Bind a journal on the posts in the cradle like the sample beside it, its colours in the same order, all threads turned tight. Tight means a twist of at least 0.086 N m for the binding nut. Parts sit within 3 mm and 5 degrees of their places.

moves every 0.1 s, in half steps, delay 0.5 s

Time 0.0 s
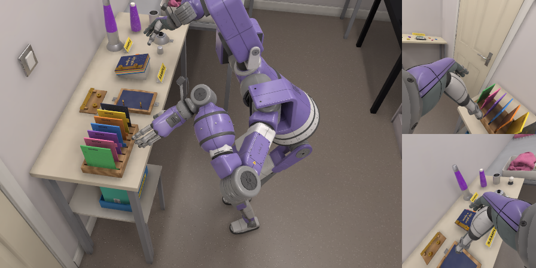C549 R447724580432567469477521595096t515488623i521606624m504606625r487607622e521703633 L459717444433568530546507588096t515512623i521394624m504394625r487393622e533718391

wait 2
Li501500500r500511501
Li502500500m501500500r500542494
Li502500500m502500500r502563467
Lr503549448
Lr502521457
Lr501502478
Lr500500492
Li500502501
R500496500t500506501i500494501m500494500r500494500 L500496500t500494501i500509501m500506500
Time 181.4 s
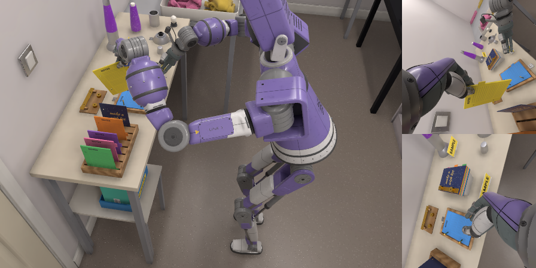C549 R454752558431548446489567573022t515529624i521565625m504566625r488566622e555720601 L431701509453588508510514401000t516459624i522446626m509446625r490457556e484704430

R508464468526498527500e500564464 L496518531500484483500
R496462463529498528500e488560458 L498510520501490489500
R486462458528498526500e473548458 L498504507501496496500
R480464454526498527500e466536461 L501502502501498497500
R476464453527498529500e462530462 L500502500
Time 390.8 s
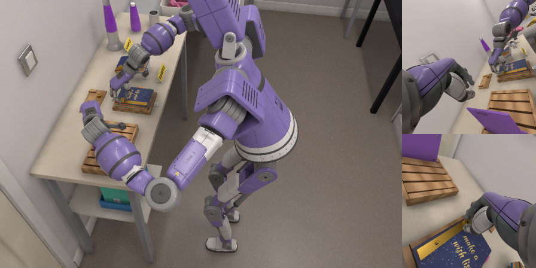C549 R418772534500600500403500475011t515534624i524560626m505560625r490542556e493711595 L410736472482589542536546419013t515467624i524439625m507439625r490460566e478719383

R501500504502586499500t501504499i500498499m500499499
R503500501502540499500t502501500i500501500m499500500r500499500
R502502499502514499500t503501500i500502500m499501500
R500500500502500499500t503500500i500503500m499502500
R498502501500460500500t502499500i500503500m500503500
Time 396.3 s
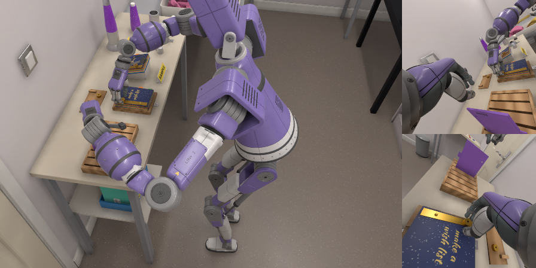C549 R418772534500600500481500402026t514527624i523568625m506567625r490540562e487713589 L409736472482589542536546419013t515467624i524439625m507439625r490460566e478719383

R500500500502470499500t500503500i500496500m500495500
Rt500499500m500495500
Ri500496500m500501500
Rt500499500i500496500m500501499
Ri500496500
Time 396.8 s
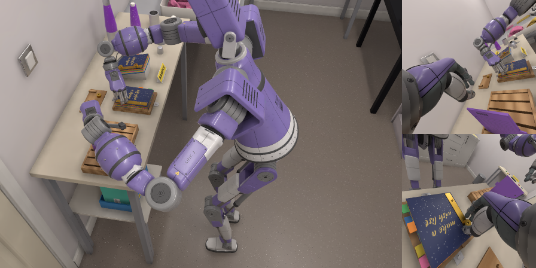C549 R418772534499600499548499412018t515531624i523565625m506562625r490540566e472711571 L409736472481589542536546419013t515467624i524439625m507439625r490460566e478719383

Ri500496500
Rt500503500i500500499m500499500
R499500503500534500500t501510498i499497499m500496499r500500498
R499502503500582500500t501513496i499495498m500494497r500500497
R501502502500610500500r500500497e576508599
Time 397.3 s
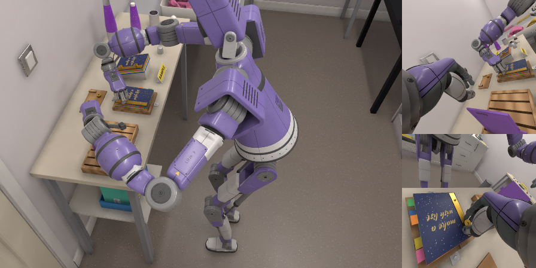C549 R418772534500600500551500414017t515529624i523559625m506562625r490540566e472711570 L409736472482589542536546419013t515467624i524439625m507439625r490460566e478719383

R501500502500616500500t502511496i499493497m499493497r500500497
R498498501498608501500t505513496i498492497m499490496r500500497
R496498499499596503500t506515495i498492497m499488495r500500497
R494498502499588503500t503517494i498493498m499486494r500500497
R495498504497562503500r500501497
R496498501497530503500t504518494i498491497m500488495
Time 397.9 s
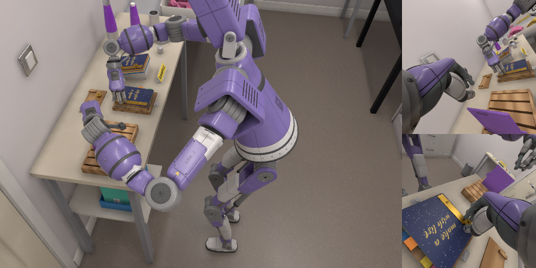C549 R418773535500600501496501400012t512534623i524559625m507563625r490540563e485713587 L410736472482589542536546419013t515467624i524439625m507439625r490460566e478719383

Rt506518494r500501498
Rr500501498
Rt506517494i498493497m500489495r500501499
R497498503500504500500t503508498i499497499m500495498
R495498504500508500500t499500500i500501500m499500500r500499501
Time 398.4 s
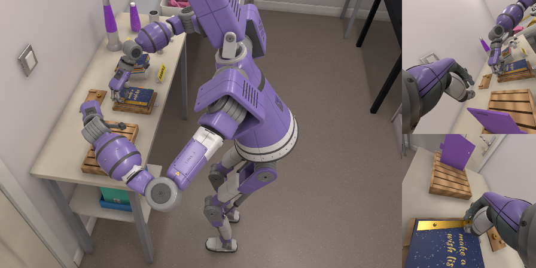C549 R419772534500600499431499428011t512534623i524557625m505562625r490541558e493711595 L410736472481589542536546419013t515467624i524439625m507439625r490460566e478719383

Rt500499500i500501500m499501500
R497500503t500499500i500501500m500502500
Rt500498500i499501500m500502500
Rt500497500i499503500m500504500
R499500503502478499500t500497500m500502500
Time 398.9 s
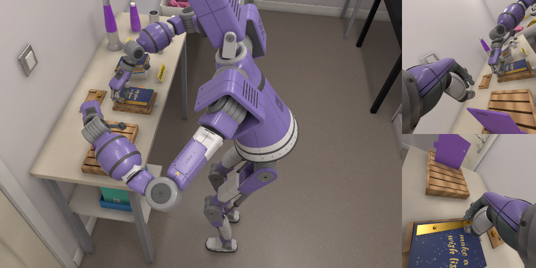C549 R418772534500600499428499430013t512532624i525559625m506562625r490542557e494711595 L410736472481589542536546419013t515467624i524439625m507439625r490460566e478719383

R499500503502446499500i500501499
R500500500502424499500i500500499
R499500498500414500500
R499500498498410501500i500499499
R499500498498406501500i500499500
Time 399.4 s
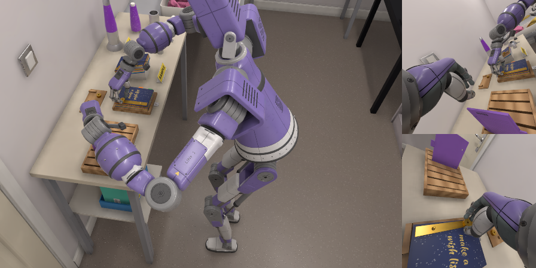C549 R418772535500600500432500427021t512529624i524563625m506566625r490541557e493711595 L410736472481589542536546419013t515467624i524439625m507439625r490460566e478719383

R499498498501406502500t503504501i499499501m500495500r500499509
R500498500501404502500
R500500500502422499500t503504500i500497501m500495500e443482426
R500500500502458499500t501505500i500496500m501500500
Rt500501500i500495500
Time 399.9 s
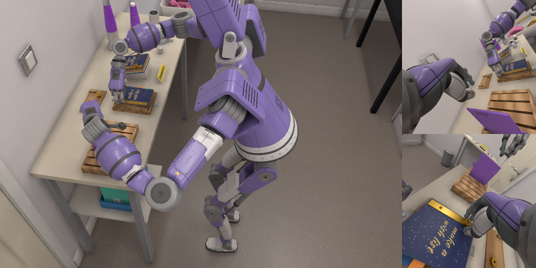C549 R418772534500600499509499400021t512528624i524563624m506566625r490541558e482713584 L410736472481589542536546419013t515467624i524439625m507439625r490460566e478719383

hold
Rt500509497i499496499m499494498r500500499
Rt502518494i499493497m499491497r500500497
Rt502521492i498491496m499490496
Rr500500497
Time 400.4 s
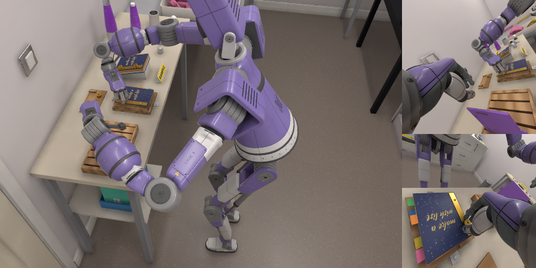C549 R418772534500600499551499414015t515531625i524560626m507563626r490540566e471711570 L409736472482589542536546419013t515467624i524439625m507439625r490460566e478719383

R500500500500522500500t502520493i498490497m500490496r500500497
R499502498500568500500m500489496
R498502501500602500500t502522492i498489496m500488495r500500497
R499500503500614500500i498490496m499488495e579502589
R498500501500612500500t507522492r500501497
